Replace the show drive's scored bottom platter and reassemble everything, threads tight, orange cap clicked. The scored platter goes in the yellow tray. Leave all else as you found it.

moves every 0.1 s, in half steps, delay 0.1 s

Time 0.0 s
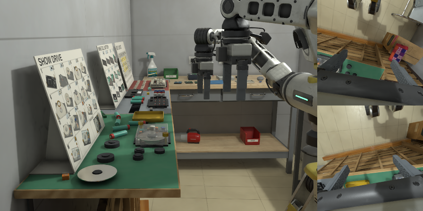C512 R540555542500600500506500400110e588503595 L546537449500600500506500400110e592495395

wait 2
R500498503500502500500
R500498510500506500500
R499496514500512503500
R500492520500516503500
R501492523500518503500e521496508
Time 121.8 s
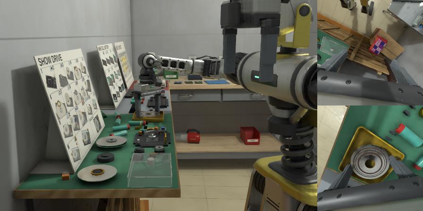C512 R487579565500600500428500431094e555535589 L536517388500600500526500404110e591485348

R500508500
hold
hold
hold
R500500500500500500510
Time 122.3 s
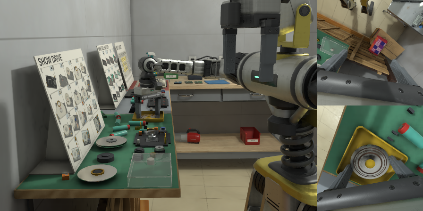C512 R487581565500600500428500431094e555535589 L536517388500600500526500404110e591485348

R500500500500500500507
hold
hold
R500486500
R500460500
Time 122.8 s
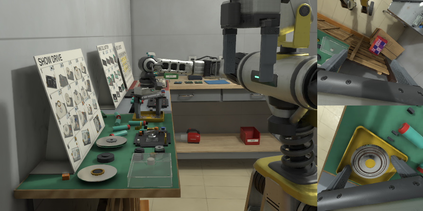C512 R488581565500600500428500431101e555535589 L536517388500600500526500404110e591485348

R500446497
R499446494
R496460482501500498505
R490478463
R485492436500502500500
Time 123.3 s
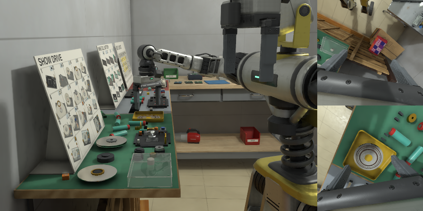C512 R487569562500600500428500431106e552532589 L536517388500600500526500404110e591485348

R481498411500504500500
R477500396500504500500
R475500389500504500500
R475500387497506500500e427446464
R475500387497506500500e426442452
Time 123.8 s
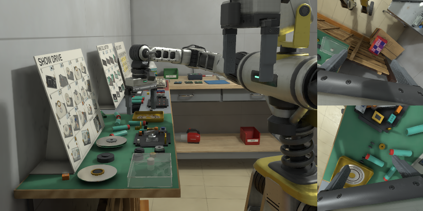C512 R481568536500600501425501434106e537522584 L536517388500600500526500404110e591485348

R475498387499504502500
R475498387500504500500
R475500387500506500500
R475500387
R473500385497504500500e438470412
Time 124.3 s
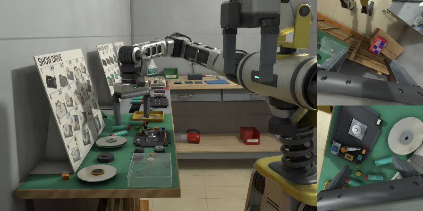C512 R475568504501600501422501438106e516509566 L536517388500600500526500403110e591485348

R473500385497506500500
R473500388499506502500
R473500388499504502500
R473498385499504502500
R473498385499504502500
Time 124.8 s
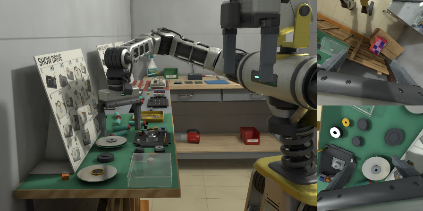C512 R469568473501600501419501441106e501504540 L536517388500600500526500404110e591485348

R472500387499504502500e482502387
R473500388499504502500
R474498391499504502500
R473498395499504502500
R477502411499504502500
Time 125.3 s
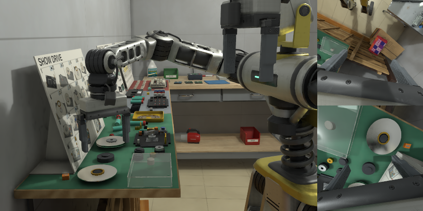C512 R462568442501600500417501445106e497506507 L536517388500600500526500404110e591485348

R483508432
R488518459
R493532482
R495532496499502502500
hold
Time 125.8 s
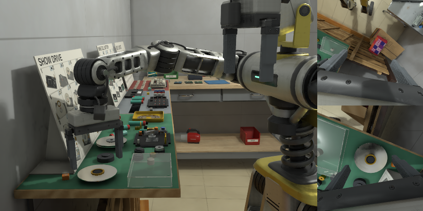C512 R460574428501600500416501446106e501514487 L536517388500600500526500404110e591485348

hold
hold
hold
R500516500
R500530500
R499526502
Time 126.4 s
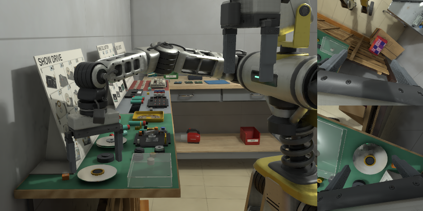C512 R460576428500600500416500447106e500516488 L536517388500600500526500404110e591485348

R499514502
R500508500
hold
hold
R500498500500500500474
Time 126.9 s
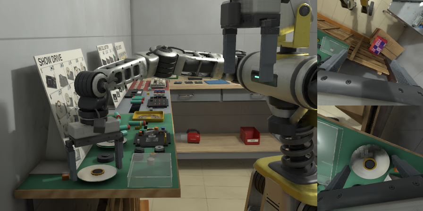C512 R459580429500600500416500447106e500518488 L536517388500600500526500404110e591485348

hold
hold
hold
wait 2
R500486500
R500472500
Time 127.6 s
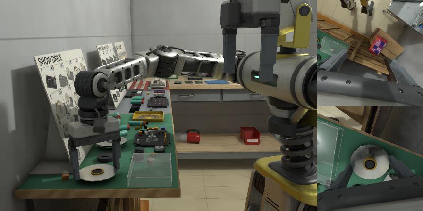C512 R459580429500600500416500447092e500518488 L536517388500600500526500404110e591485348

R502458504
R506452509500502500500
R514466525500506500500
R523484547500512500500
R535494571500518500500
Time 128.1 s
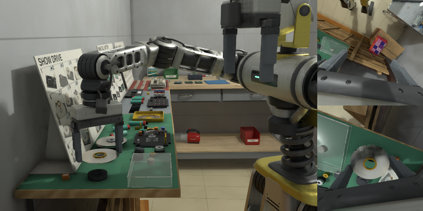C512 R462570433500600500414500449092e499511492 L536517388500600500526500404110e591485348

R546498589501524498500e495458608
R552500598501526498500
R554500602501526498500
R553500604501528498500
R553500604500528497500
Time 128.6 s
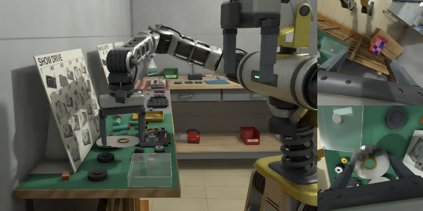C512 R474569458499600500404499470092e498502522 L536517388500600500526500404110e591485348

R554500605501526498500
R553500604501526498500
R549500596501526498500e546498592
R544502585501524498500
R534510565501518498500
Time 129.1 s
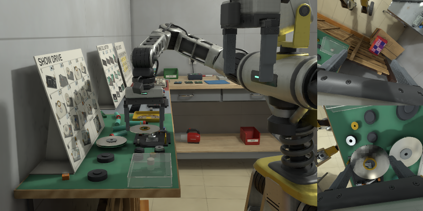C512 R488569486499600499400499495092e508500551 L536517388500600500526500404110e591485348

R522520544501512498500
R509534524
R503540510
R500528503
hold
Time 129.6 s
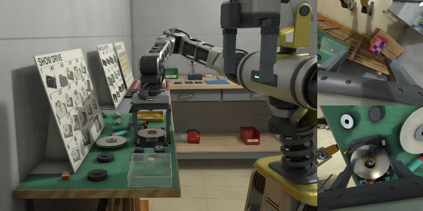C512 R492577494500600500400500503092e513504561 L536517388500600500526500404110e591485348

hold
hold
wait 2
R500504497
R500508497
R500508500
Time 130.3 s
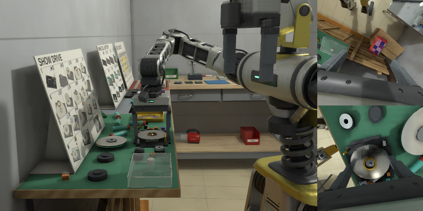C512 R492578494500600500400500503092e513505561 L536517388500600500526500404110e591485348

R500508500
R500510500
R500510500
R500508500
R500506500
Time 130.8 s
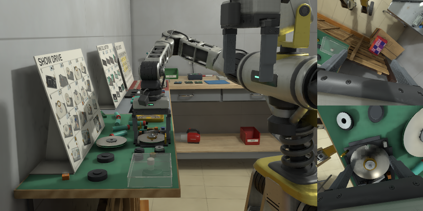C512 R492580494500600500400500503092e512506561 L536517388500600500526500404110e591485348

R500504500
hold
hold
R500500500500500500510
hold
hold
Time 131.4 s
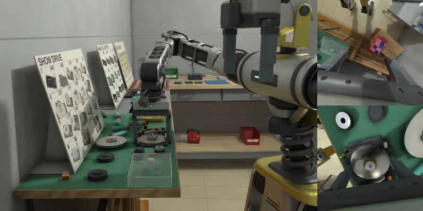C512 R492581494500600500400500503092e512506561 L536517388500600500526500404110e591485348

hold
R500496500
R500476500
R500452500
R497446500500498500500e512476501
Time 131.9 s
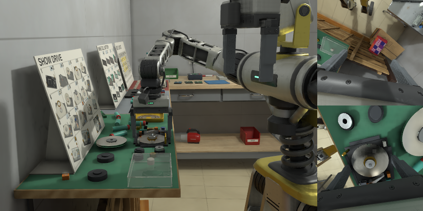C512 R492579494500600500400500503102e512505561 L536517388500600500526500404110e591485348

R491454498500492500504
R476470492500478500500
R460486487500464500500
R436496482500444500500
R416500475500426500500
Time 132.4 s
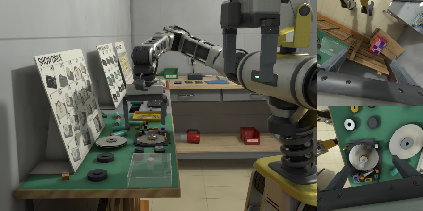C512 R485568492500600500402500481106e513502559 L536517388500600500526500404110e591485348

R410500473500418500500
R412502474500420500500e466508445
R428504479502436501500
R449510485500454503500
R470522493499474502500
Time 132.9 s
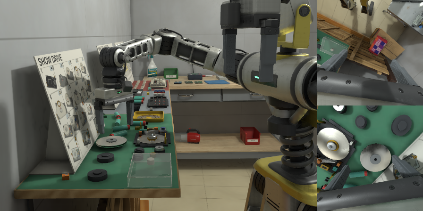C512 R463569485501600501435501424106e503504545 L536517388500600500526500404110e591485348

R487532498499488502500
R496524499
hold
hold
hold
R499516502
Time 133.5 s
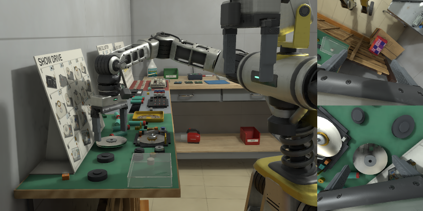C512 R460574484500600500443500418106e501508543 L536517388500600500526500404110e591485348

R499532502
R500530500
R500518500
R500508500
hold
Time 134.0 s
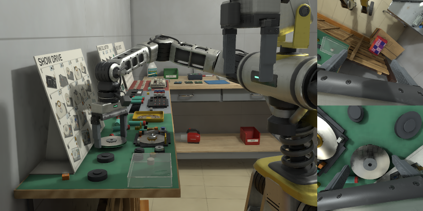C512 R460579485500600500442500418106e501510543 L536517388500600500526500404110e591485348

hold
R500500500500500500473
hold
hold
hold
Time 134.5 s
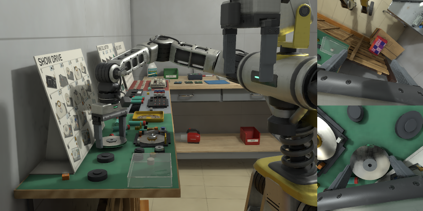C512 R460580485500600500442500418094e501510543 L536517388500600500526500404110e591485348

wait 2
R500486500
R500470500
R504456501500504500500
R513452502500510500500
R530466507500526500500e517474520
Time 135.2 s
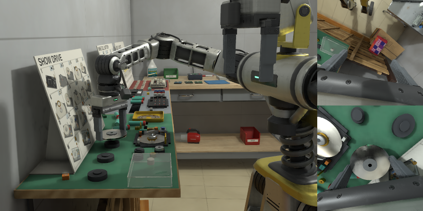C512 R461573485500600500441500420094e501508543 L536517388500600500526500404110e591485348

R549484514501544498500
R567494520501560498500
R578498523500570500500
R582498524500572500500
R581500522498572499500e533490542
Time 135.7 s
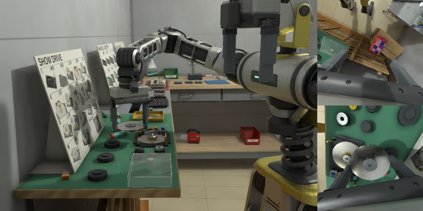C512 R477569490499600500409499459094e508503553 L536517388500600500526500404110e591485348

R568506518498562499500e529492534
R554514515501548498500
R530530510501528498500
R512538504
R504526501500502500500
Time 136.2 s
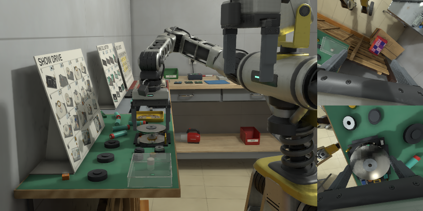C512 R492574494500600500400500502094e514503561 L536517388500600500526500404110e591485348

R500508500500502500500
hold
R500500500
hold
R500504500
R500508500
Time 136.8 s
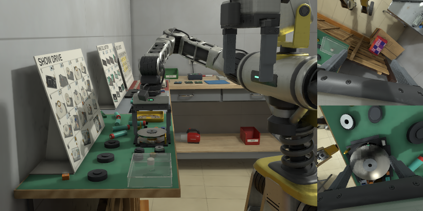C512 R492576494500600500400500503094e513504561 L536517388500600500526500404110e591485348

R500510500
R500510500
R500510500
R500510500
hold
